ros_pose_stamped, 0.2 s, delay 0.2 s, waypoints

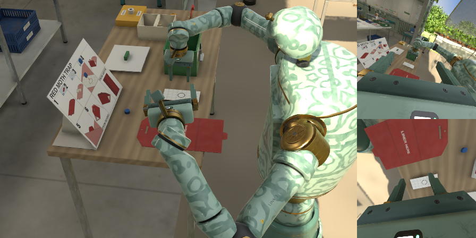R 474 -298 216, -1 0 -100, 100 -3 -1, 60. L 431 169 511, 16 -98 -7, -98 -17 12, 110. Base. Camera 275 1037 1201, 11 -74 -67, -99 -14 -2
right_pose: {position: {x: 0.4739, y: -0.2984, z: 0.2163}, orientation: {x: -0.716, y: -0.698, z: 0.005, w: 0.002}}
right_gripper: {position: 0.0599}
left_pose: {position: {x: 0.4305, y: 0.1687, z: 0.5112}, orientation: {x: 0.586, y: -0.438, z: 0.491, w: 0.473}}
left_gripper: {position: 0.1100}
base: {forward: 0.0000, left: 0.0000, turn_left: 0.000}

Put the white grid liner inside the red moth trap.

right_pose: {position: {x: 0.4745, y: -0.2984, z: 0.2156}, orientation: {x: -0.714, y: -0.700, z: 0.004, w: 0.000}}
left_pose: {position: {x: 0.4309, y: 0.1688, z: 0.5101}, orientation: {x: 0.586, y: -0.438, z: 0.492, w: 0.473}}
base: {forward: -0.0176, left: -0.0692, turn_left: 0.161}
